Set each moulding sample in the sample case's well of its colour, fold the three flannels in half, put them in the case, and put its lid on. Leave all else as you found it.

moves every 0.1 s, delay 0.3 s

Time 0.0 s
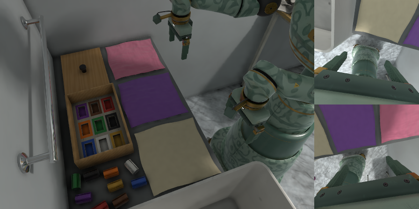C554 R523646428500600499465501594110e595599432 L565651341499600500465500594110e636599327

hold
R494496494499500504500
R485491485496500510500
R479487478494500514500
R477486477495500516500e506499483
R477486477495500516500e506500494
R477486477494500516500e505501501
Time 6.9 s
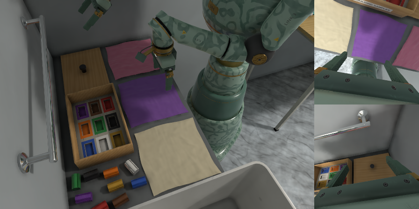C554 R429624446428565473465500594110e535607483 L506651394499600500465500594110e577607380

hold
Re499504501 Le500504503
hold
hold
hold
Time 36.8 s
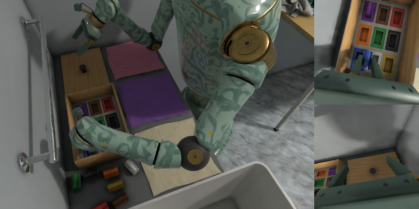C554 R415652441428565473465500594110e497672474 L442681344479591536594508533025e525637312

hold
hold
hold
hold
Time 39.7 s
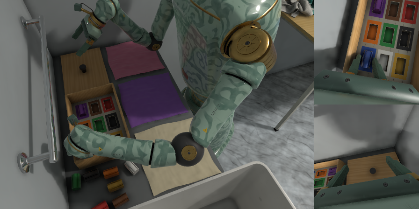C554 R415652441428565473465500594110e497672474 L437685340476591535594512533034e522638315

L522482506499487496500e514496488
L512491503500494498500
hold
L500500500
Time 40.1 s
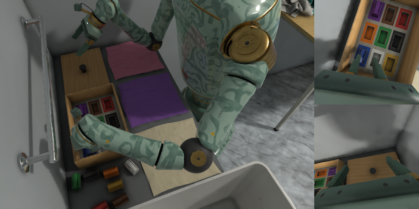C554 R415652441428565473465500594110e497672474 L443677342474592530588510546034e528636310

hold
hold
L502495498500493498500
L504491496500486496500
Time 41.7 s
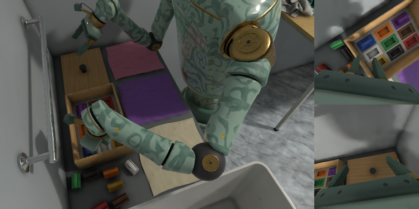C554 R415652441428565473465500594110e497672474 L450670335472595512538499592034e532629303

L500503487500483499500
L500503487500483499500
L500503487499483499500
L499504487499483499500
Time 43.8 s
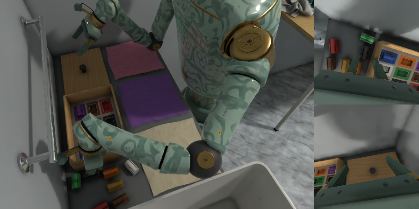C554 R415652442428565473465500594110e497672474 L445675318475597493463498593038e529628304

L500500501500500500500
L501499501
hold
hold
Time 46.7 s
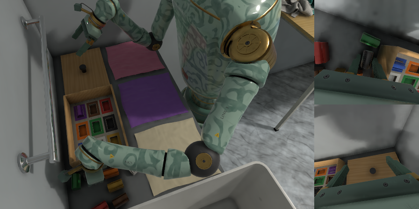C554 R415652441428565473465500594110e497672474 L442691315472596503463486592035e530635307

L501499500500500500496
hold
hold
L500500500500500500496
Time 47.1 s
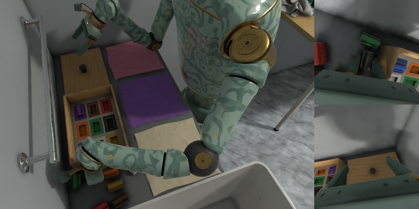C554 R415652441428565473465500594110e497672474 L442691315472596503463486592035e530635308

hold
L500499501500500500496
hold
L500500500500500500496
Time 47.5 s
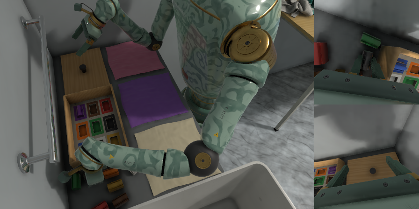C554 R415652441428565473465500594110e497672474 L442691315473596503463486592027e530635308

hold
L501500500500500500496
hold
hold
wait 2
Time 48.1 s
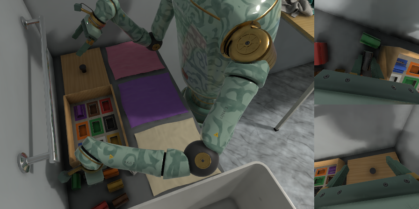C554 R415652441428565473465500594110e497672474 L442691316473596503463486592025e530635308

L502493500
L505485499
L507475499
L509468499500501500500
L516460498499507500500
L522458497497514499500
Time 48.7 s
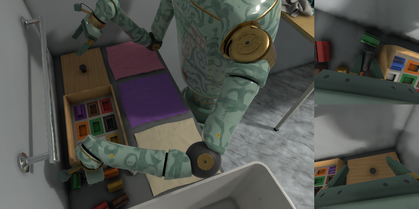C554 R415652441428565473465500594110e497672474 L444687315473596503463486592025e531634306

L520468500497517499500
L515484506498517499500
L510492511498518499500
L508495514498518499500
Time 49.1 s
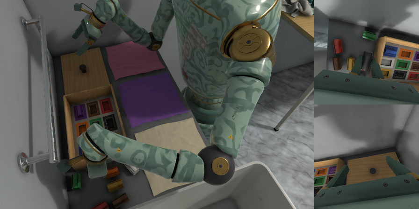C554 R415652441428564473465500594110e497672474 L451671314473596504476489596025e536627300

L506497518499517500500
L504498520499517500500
L502498521499517500500
L502498522499517500500
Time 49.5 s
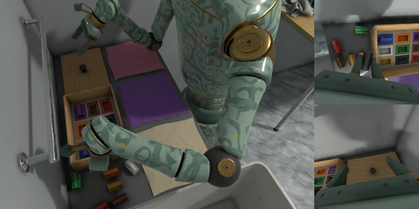C554 R415652441428565473465500594110e497672474 L455667319476597508502493600025e538625298

L502499522499517500500
L501500523499518500500
L500500525499518501500
L499500527499517501500
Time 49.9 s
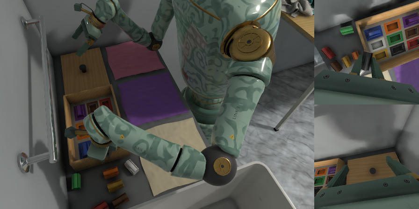C554 R415652441428565473465500594110e497672474 L456667330479597512531495595025e536626300

L498500528499517501500e487508511
L497500529499518501500
L497501530499518501500
L496501530499517501500
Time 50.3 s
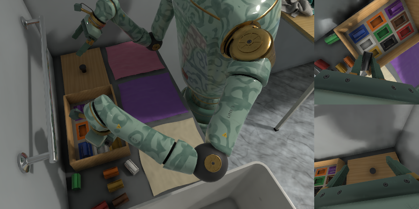C554 R415652441428565473465500594110e497672474 L456667340481597516552497585025e532627302

L497502529499517501500
L497502527500517501500
L497502524500516501500
L497504521500516501500
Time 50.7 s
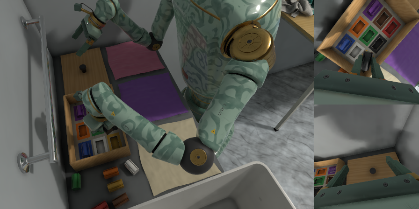C554 R415652441428565473465500594110e497671474 L454668354485597519575499566025e524631309

L498513519500515501500
L499523517501514500500
L500533515501514500500
L499536513501513500500
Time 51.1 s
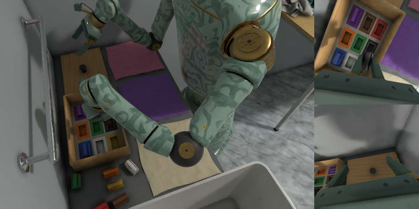C554 R415652441428565473465500594110e497671474 L453670363488597522588500548025e520632313

L500524508501508500500
hold
L501500500
hold
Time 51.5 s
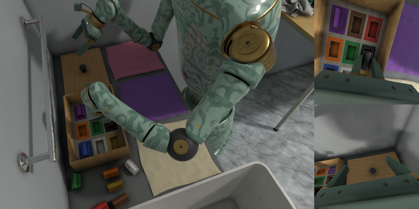C554 R415652441428565473465500594110e497672474 L452684369494597525595498530025e519640320

hold
hold
L501501500
L501504501
L501506501
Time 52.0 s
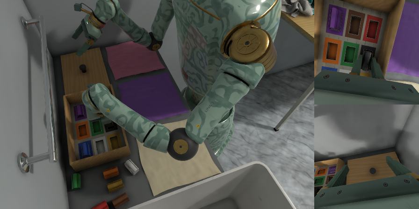C554 R415652441428565473465500594110e497671474 L452685369493597525596499529025e519641321

L501505501
L501505501
L501505501499500500500
L501505501
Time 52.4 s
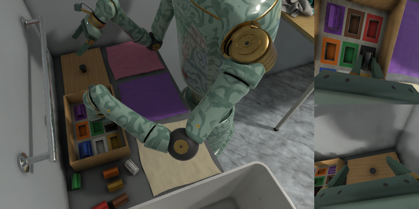C554 R415652441428565473465500594110e497671474 L453687369494597525596499529025e519642321

L500504500
L500503500
Le501504502
hold
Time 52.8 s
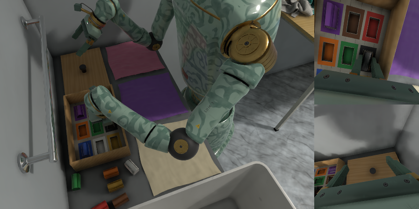C554 R415652441428565473465500594110e497671474 L453689370494597524596499530025e520643322

hold
hold
L501499501500500500510
L501499501500500500509
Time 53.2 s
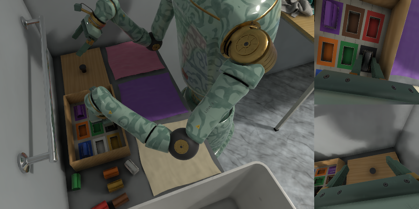C554 R415652441428565473465500594110e497672474 L453690370493597524596499530025e520644322

L500500500
hold
L501496499
L501489497
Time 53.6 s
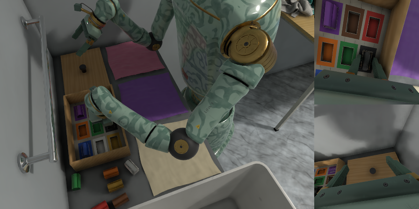C554 R415652441428565473465500594110e497672474 L453690370493597524596499530034e520644322

L501484496
L501483496
L502487497
L501493499
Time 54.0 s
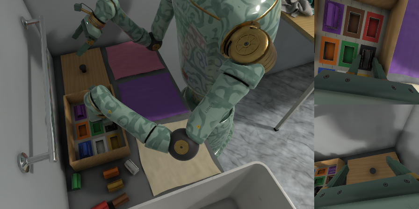C554 R415652441428565473465500594110e497672474 L453687369493597524596499529034e520643322

hold
hold
hold
L501483487501499501503
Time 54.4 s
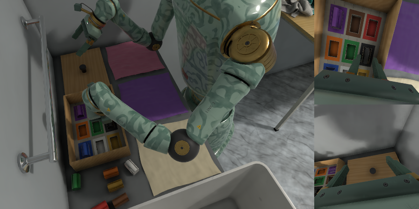C554 R415652441428565473465500594110e497672474 L453682368493597524596499530034e519640319

L503467474502497502508
L504467467503497502500
L504478465503498501506
L504488463503499501500
L505495460503500501507
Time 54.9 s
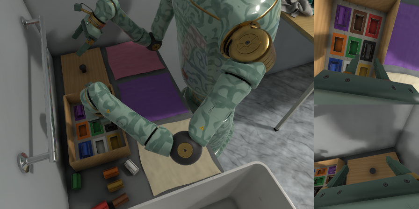C554 R415652441428565473465500594110e497672474 L454675362491596525595500532042e521636315

L506498457503500501500e519499488
L507498455502500500503
L508500455502500500500
L508502456
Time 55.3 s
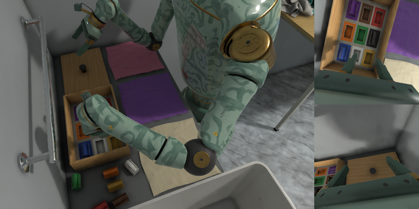C554 R415652441428565473465500594110e497672474 L456669346489595530594500533055e529632307

L509509456
L509517459
L505520474
L502519490
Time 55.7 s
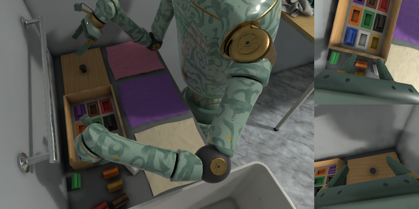C554 R415652441428565473465500594110e497672474 L459669326489594533594500533058e536631302

L500518499
L499516501
L500510501
hold
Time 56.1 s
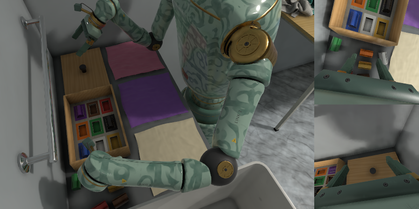C554 R415652441428565473465500594110e497672474 L461677314489594533594499533058e539633301

hold
L500507503
L499516505
L499519507
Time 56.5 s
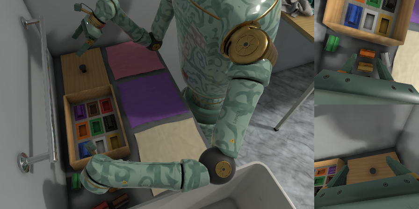C554 R415652441428565473465500594110e497672474 L461682315489594532594500533058e539635303

L499516506
L499511504
L499506503
L500504502
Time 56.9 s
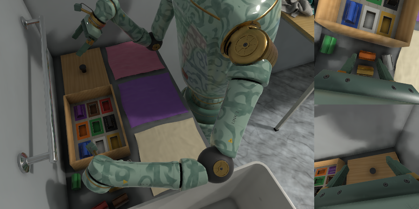C554 R415652441428565473465500594110e497672474 L460687316489594532594500533058e539637304

L500503501
L500501501
hold
hold
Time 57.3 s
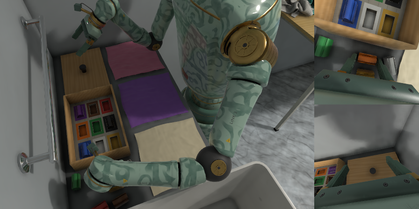C554 R415652441428565473465500594110e497672474 L460691318489594532594500533058e538639306

L501500500500500500496
hold
L500499500500500500496
L500499500
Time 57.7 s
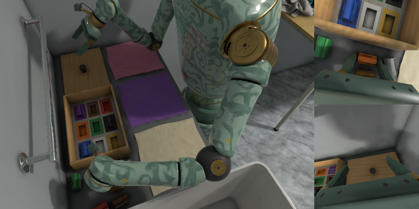C554 R415652441428565473465500594110e497672474 L460692318489594532594500533058e538639306

L500499500500500500496
hold
hold
hold
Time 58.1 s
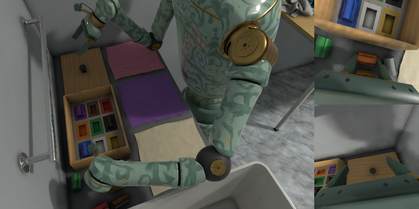C554 R415652441428565473465500594110e497672474 L460692318489594532594500533050e538639306

L500485502500500501496
L500469503500499501500
L501457502500494500500
L502453503500488499500
L501461503500486499500
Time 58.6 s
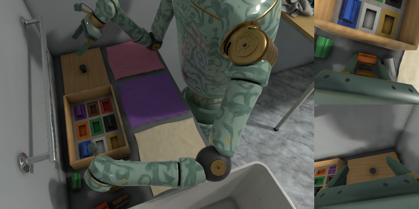C554 R415652441428565473465500594110e497672474 L460689318488594532594500533049e538638305

L500474504501485500500
L498485508501485500500
L496492513500485500500e500502501
L493495518500485500500
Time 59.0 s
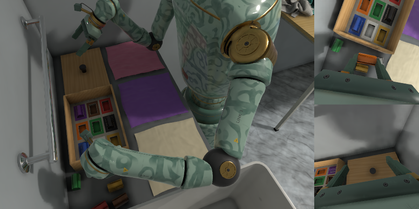C554 R415652441428564473465500594110e497672474 L460670319483594529587500549049e541630299

L492497521500485500500
L492498522500485500500
L492498522500485500500
L492498520500485500500
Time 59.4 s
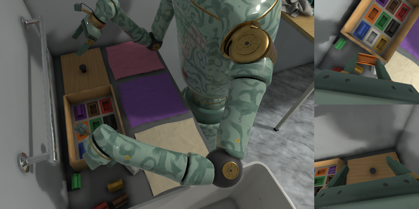C554 R415652441428565473465500594110e497672474 L458667325477594526575500566049e541630300

L491499519500485500500
L491500518500485500500
L491500517500485500500
L490500517500485500500
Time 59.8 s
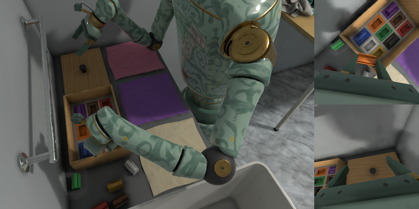C554 R415652441428565473465500594110e497671474 L454666335472594519556500583049e536631302

L490500517500486500500
L489501517500485501500
L489501517500485501500
L488501517500485500500
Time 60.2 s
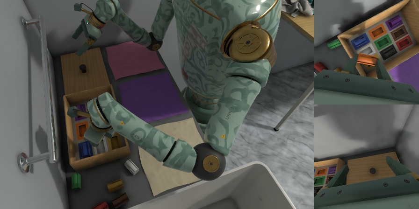C554 R415652441428565473465500594110e497671474 L450667341469594513538500592049e531632305

L488502516500485500500
L488502515500485500500
L487502515499485500500
L487503515499485500500
